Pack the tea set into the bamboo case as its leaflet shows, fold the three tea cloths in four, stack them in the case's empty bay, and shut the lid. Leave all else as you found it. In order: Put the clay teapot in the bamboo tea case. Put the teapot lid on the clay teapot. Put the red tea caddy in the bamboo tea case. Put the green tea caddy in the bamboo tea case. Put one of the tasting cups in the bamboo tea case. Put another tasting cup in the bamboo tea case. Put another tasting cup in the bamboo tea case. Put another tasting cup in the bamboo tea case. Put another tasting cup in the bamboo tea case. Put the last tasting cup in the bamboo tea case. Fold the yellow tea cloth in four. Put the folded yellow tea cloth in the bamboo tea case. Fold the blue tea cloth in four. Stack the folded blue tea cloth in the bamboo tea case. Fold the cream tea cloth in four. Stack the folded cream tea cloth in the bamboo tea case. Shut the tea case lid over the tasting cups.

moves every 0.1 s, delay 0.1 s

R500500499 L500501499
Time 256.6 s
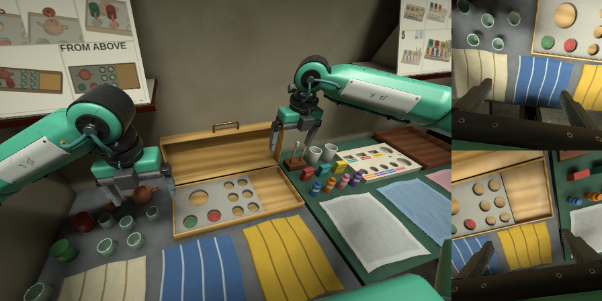C540 R549584358500600500598500521110e632543316 L453584312500600501598499521110e371570296 E488540

E509510
E530535
E556564
E573584
E572582
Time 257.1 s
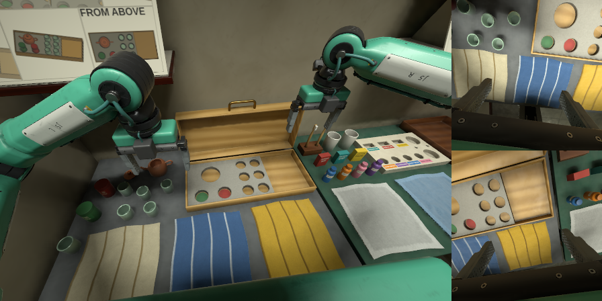C546 R561582354500600500599500512110e639541305 L461582317500600500599500512110e378568309 E494546

E551558
hold
hold
hold
hold
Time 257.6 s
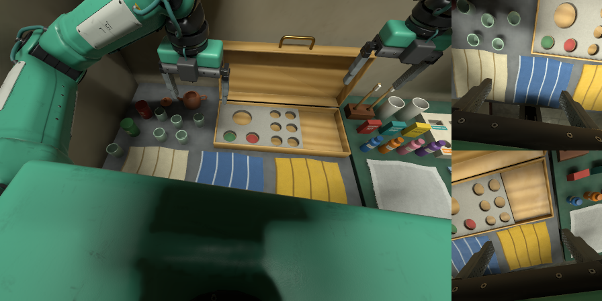C563 R590577339500600500599500486110e653536272 L484577329501600500599500486110e401563342 E508563

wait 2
E501500
E514494
E539482
E572467
E605452
E632440
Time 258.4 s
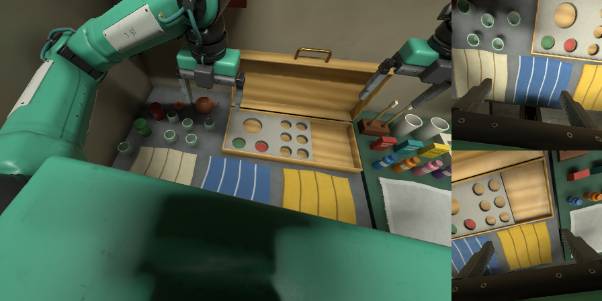C560 R602578326500600500597500474110e656537251 L496578329501600500596500474110e415564352 E516560

R499501499 E648432
E653430
E645433
E626442
E596456
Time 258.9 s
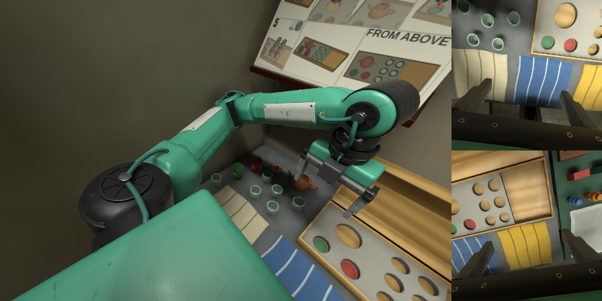C540 R637584229500600500554500416110e627542138 L560584303501600500554500416110e515570374 E558541

E560473
hold
hold
hold
hold
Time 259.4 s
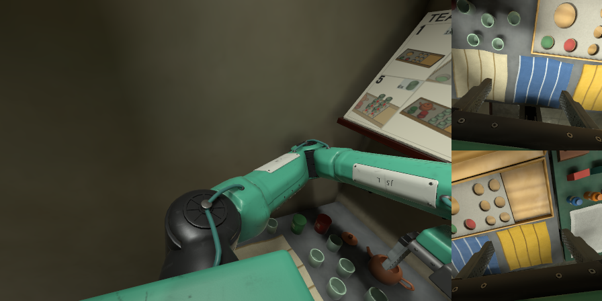C532 R628587182500600500523500403110e588546099 L581587277500600500523500403110e563573359 E577532

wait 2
E499500
E491501
E474503
E451505
E425508
E400511
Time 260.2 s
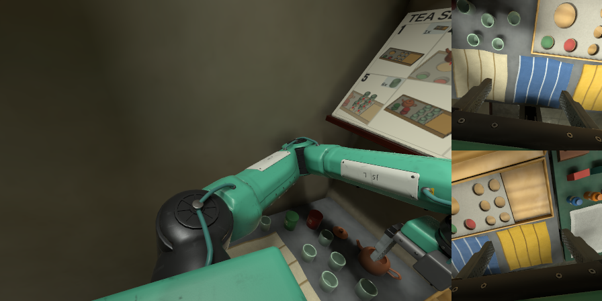C532 R632587192500600500531500405110e598546107 L577587283501600500530500405110e552573363 E573532

E376515
E356517
E339519
E327520
E318522
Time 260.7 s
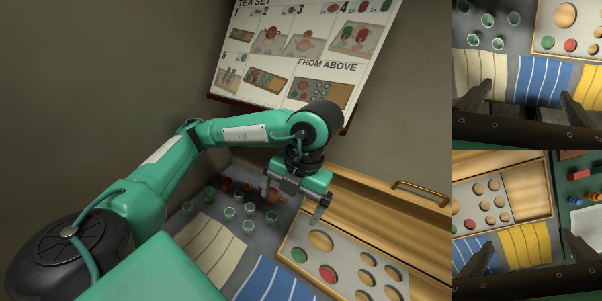C536 R631585267500600500576500435110e648544177 L537586316501600500576500435110e474572371 E541536

E314522
E314522
E319521
E329520
E343519
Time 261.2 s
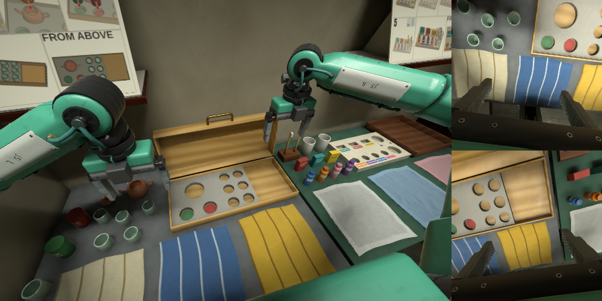C542 R545583360500600500597500525110e628542321 L450583311500600500597500524110e369569291 E486542

E360517
E381514
E405511
E432508
E459505
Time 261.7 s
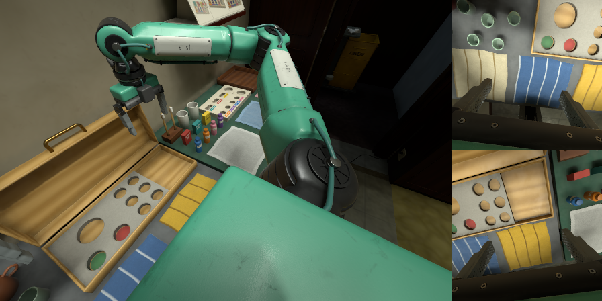C548 R436581353500600500548500588110e522540387 L408581250500600501549500587110e366568178 E439548

hold
hold
hold
hold
hold
hold
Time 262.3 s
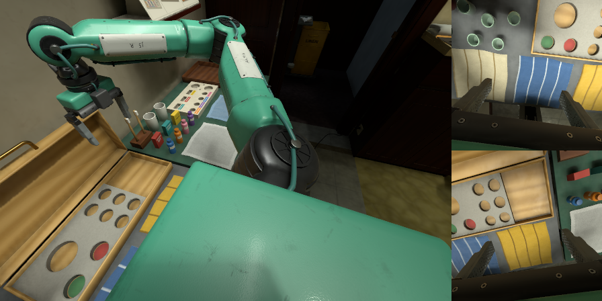C549 R420581343500600500535500594110e499540389 L406581237500600501536500593110e375567159 E431549

hold
B493496493
B479489480
B465482466
B457478458
B457478458
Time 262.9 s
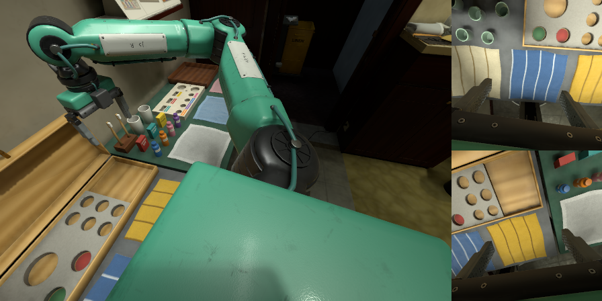C549 R420581343500600500535500594110e495540389 L406581237500600501536499593110e374567157 E431549

B465482466
B480490480
B495493489
B504486485
B507471472
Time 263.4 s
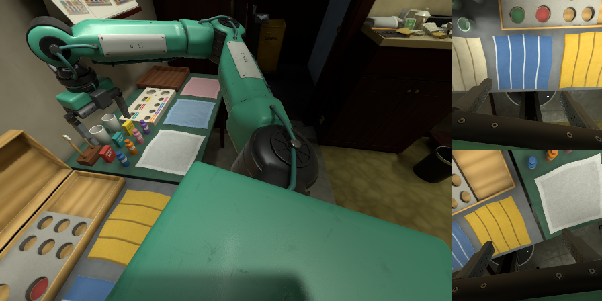C548 R419581343500600500535500594110e498540389 L406581237500600501535499593110e375567159 E431549

B508456458
B509445449
B510441444
B510443446
B509451452
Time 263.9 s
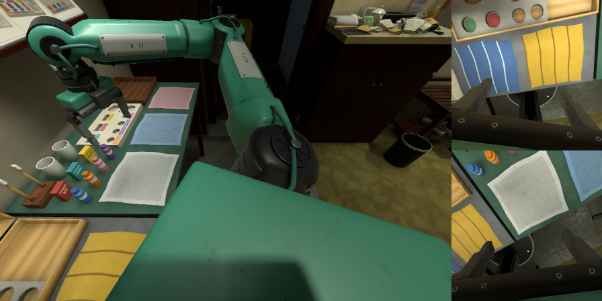C549 R420581343500600500535500594110e496540385 L406581237500600500536500593110e376567153 E431549

B507462463
L501500496 B504477477
hold
hold
hold
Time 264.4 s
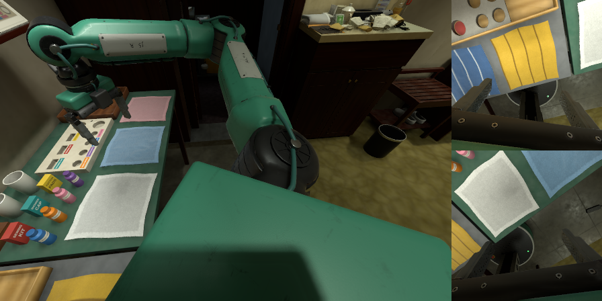C549 R420581342500600499535501594110e499540388 L406581237500600500536500593110e375567159 E431549

hold
hold
hold
hold
hold
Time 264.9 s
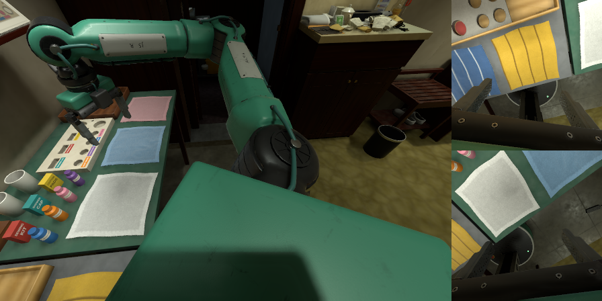C549 R420581343500600500535500594110e499540389 L406581237500600501536500593110e375567159 E431549

E509500
E528499
E555498
E585497
E613497
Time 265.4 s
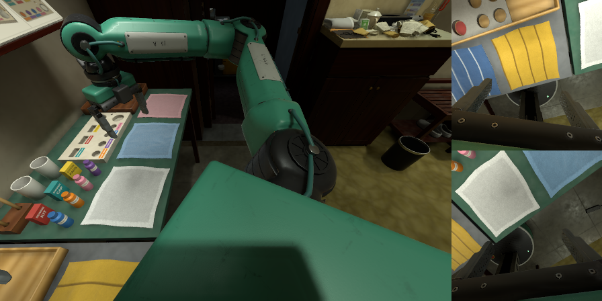C548 R435581352500600500547500588110e520540388 L407581249500600501547500588110e367567176 E439548

E637497
E656496
E669496
E676495
E676495
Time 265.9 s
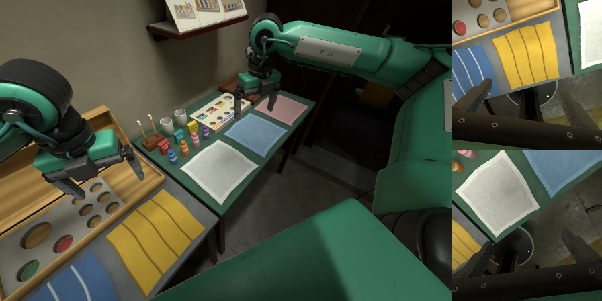C547 R534581364500600500595500532110e621540332 L444581308500600501595500532110e365568282 E482547

E669496
E655496
E636497
E612497
E583498
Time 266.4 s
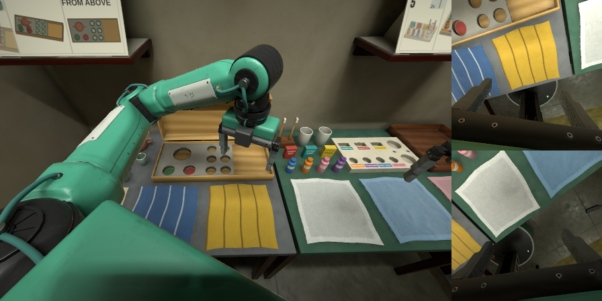C546 R621582295500600500588500452110e655541210 L519582324501600500587500451110e446568365 E529546

E551499
hold
hold
hold
hold
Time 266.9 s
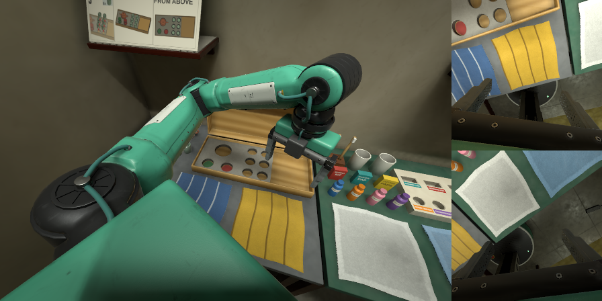C546 R632582265500600500574500433110e646541174 L539582317501600500574500432110e478568374 E543546

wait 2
L493505506500497500500e486493503
L486510513500493500500e470488506
L477515521500488500500e449479509
L472519527500485500500e438476507
L470521530500483500500e433475503
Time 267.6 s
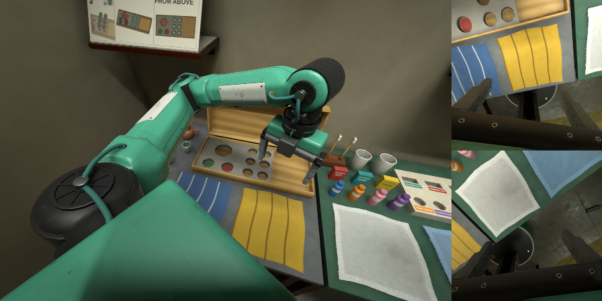C546 R633582265500600500574500433110e646541174 L535586322500600500580500439110e467564377 E543546

L470522531500483500500e438489498
L470521530500483500500e445501494
L470522530500483500500
L470522530500483500500
L470522530500484500500
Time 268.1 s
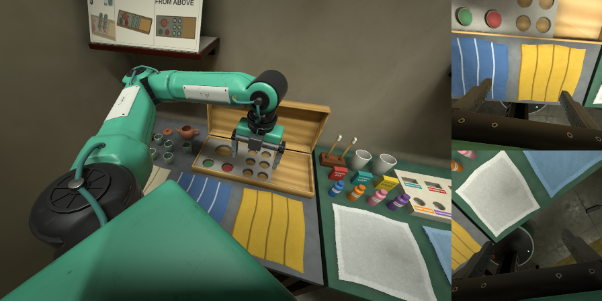C546 R633582265500600500574500433110e646541174 L521596337500600500593500463110e436560375 E543546

L470521530500484500500
L470521530500483500500
L470521530501483501500
L471521529501484501500
L476518524500487500500
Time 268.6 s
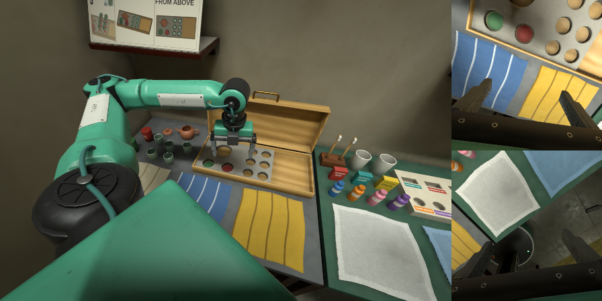C546 R633582265500600500574500433110e646541174 L504608354500600500600500496110e412562367 E543546

L483513517500490500500
L491506509
hold
hold
hold
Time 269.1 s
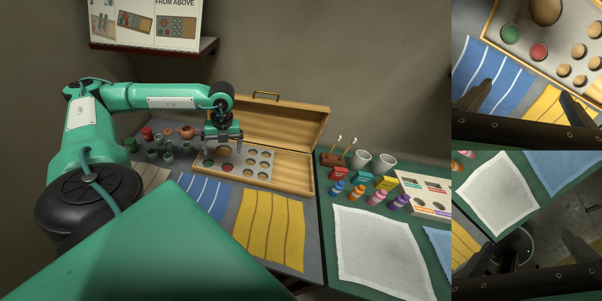C546 R633582265500600500574500433110e646541174 L497613362500600500599500510110e404562362 E543546

hold
hold
L500501499
L500501498
hold
L499501499
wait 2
L496502503500496500500
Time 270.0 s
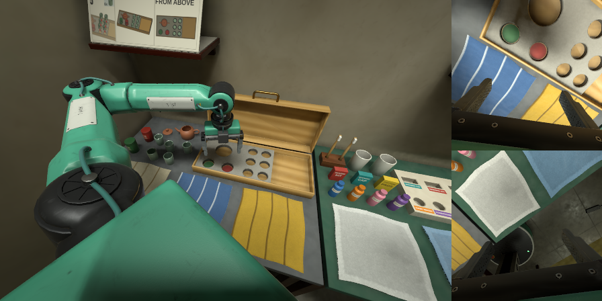C546 R633582265500600500574500433110e646541174 L497613362500600500599500510110e404562362 E543546

L492504508500492500500
L488506513500488500500
L484508517501485500500
L483509519501484500500
L483509519500484500500
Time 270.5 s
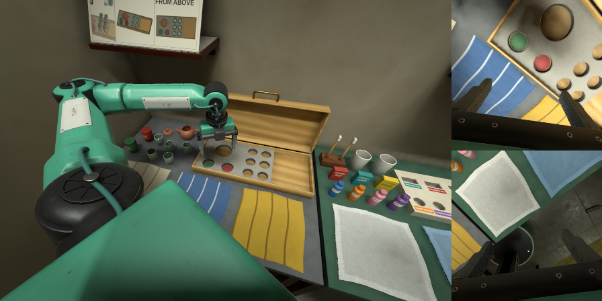C546 R633582265500600500574500433110e646541174 L491616368500600500596500528110e400561359 E543546

L483508520500483500500
L482509520500483500500
L482509519500483500500
L483509519501484500500
L483508519501484500500
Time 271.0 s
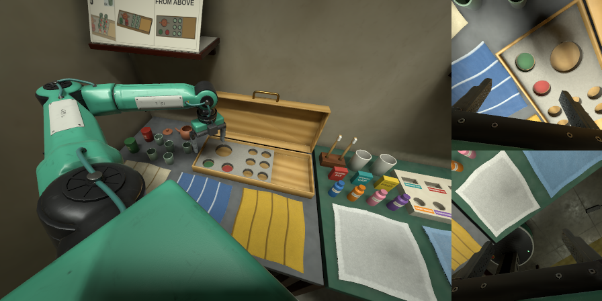C546 R633582265500600500574500433110e646541174 L482620379500600499583500556110e394560354 E543546

L483509520500483500500
L483509520500483500500
L483509519501484500500
L482508519501484500500
L483508518500484500500
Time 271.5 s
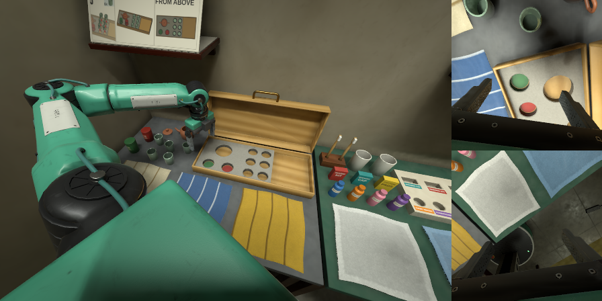C546 R633582265500600500574500433110e646541174 L474625389500600500563500578110e390559351 E543546

L486507515500487500500
L491506511500491500500
L495503505501495500500
L498501501
L499500499
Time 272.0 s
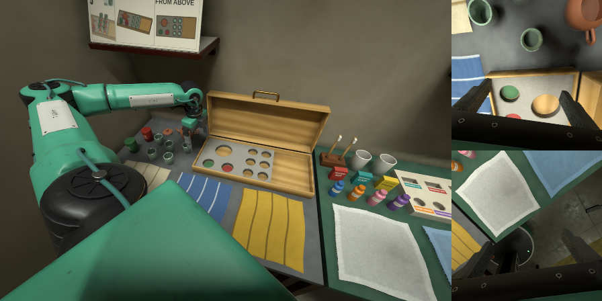C546 R633582265500600500574500433110e646541174 L469627395500600500548500588110e389558350 E543546

hold
L499501500
L494502505500501500500
L487503511500502500500
L478505519500503500500
L471506525500504500500
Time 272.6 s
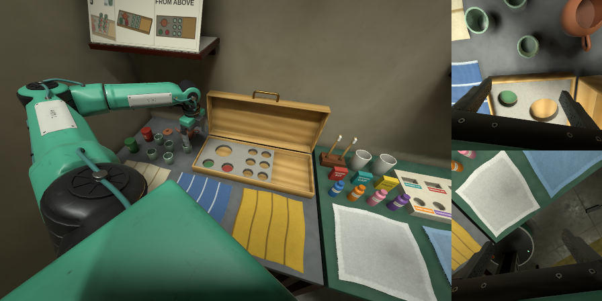C546 R633582265500600500574500433110e646541174 L466628398500600500550500587110e388558349 E543546

L468507529500504500500
L470507531500504500500
L476509534500504500500
L483510537501504500500
L489510540501504500500
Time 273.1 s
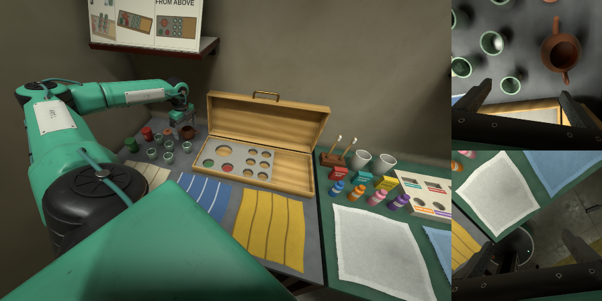C546 R633582265500600500574500433110e646541174 L451632415500600499556500583110e387558349 E543546

L492510540501503500500
L495508533501502501500
L497506523501502501500
L499503511
L499501503
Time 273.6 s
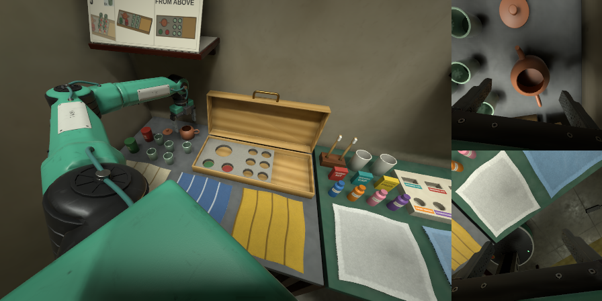C546 R633582265500600500574500433110e646541174 L447636432500600500560500580110e396563356 E543546

hold
hold
L500504499
L500509500500500500497
L500516500
L500521500
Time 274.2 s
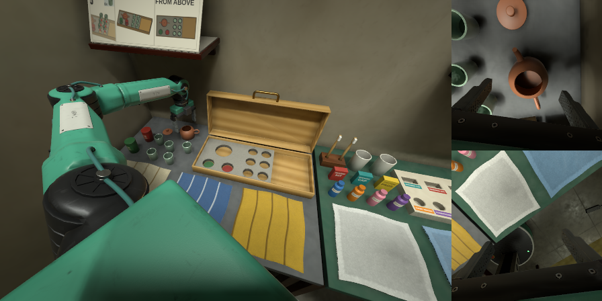C546 R633582265500600500574500433110e646541174 L447638432500600500560500580107e397564357 E543546

L499524500
L500523500500500499497
L500518499e504502503
L499512499e504500504
L500505500
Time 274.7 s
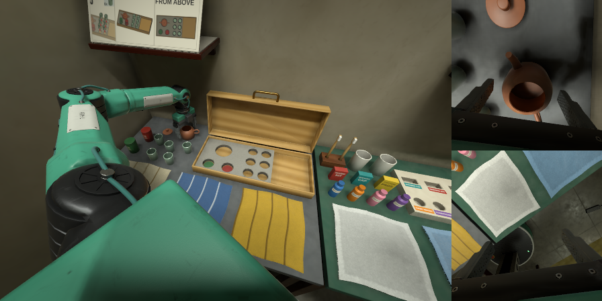C546 R633582265500600500574500433110e646541174 L447648433500600500560500580104e399566358 E543546

hold
hold
hold
L500501499500500500497
hold
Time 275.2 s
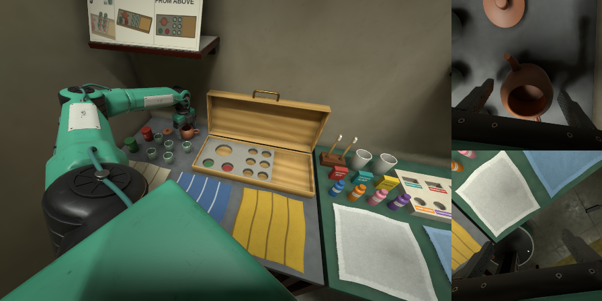C546 R633582265500600500574500433110e646541174 L447649433500600500560500580104e399566358 E543546

L499500499500500500497
L499500499
L500500499500500500497
hold
L500500499500500500497
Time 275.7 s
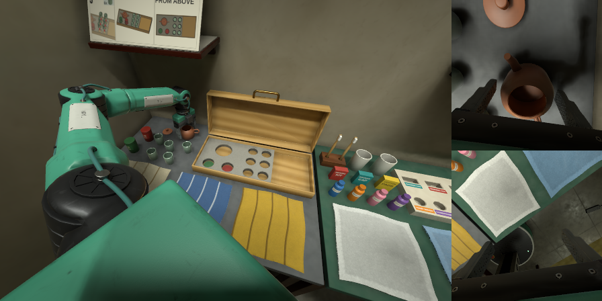C546 R633582265500600500574500433110e646541174 L447649433500600500560500580095e399566358 E543546

hold
L499500499500500500497
hold
L500500499501500500497
hold
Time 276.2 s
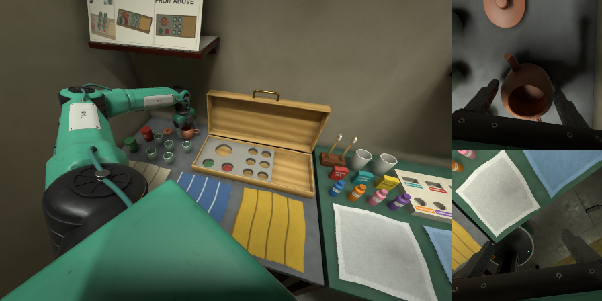C546 R633582265500600500574500433110e646541174 L447649433500600500560500580089e399566358 E543546

L500500499500500500497
hold
L500501500500500500497
hold
L499500499500500500497
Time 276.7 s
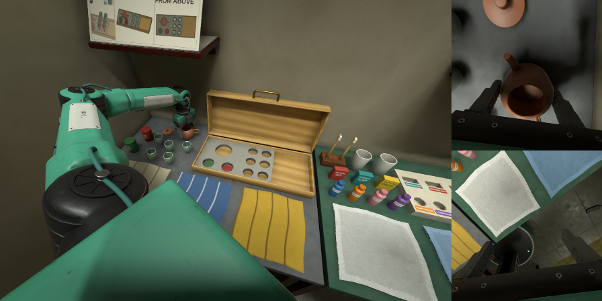C546 R633582265500600500574500433110e646541174 L447649433500600500560500580080e399566358 E543546

hold
L499500499500500500497
L500500499
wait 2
L500493499
L500485498
L499475497
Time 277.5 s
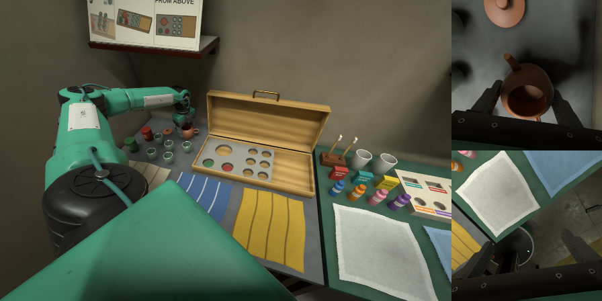C546 R633582265500600500574500433110e646541174 L447648433500600500560500580077e399565358 E543546

L499468496
L499466494
L500470489
L502480476
L503489463
